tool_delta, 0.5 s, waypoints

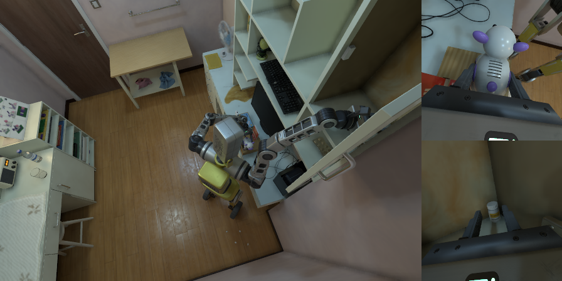R 583 656 368, 99 9 -11, -11 -3 -99, 45. L 195 1529 730, 19 73 -66, -96 1 -27, 68. Base. Camera 1632, -7 89 44, 100 8 0

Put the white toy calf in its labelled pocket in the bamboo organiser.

R493498509504496503500 L500500500499501499492 B500500500
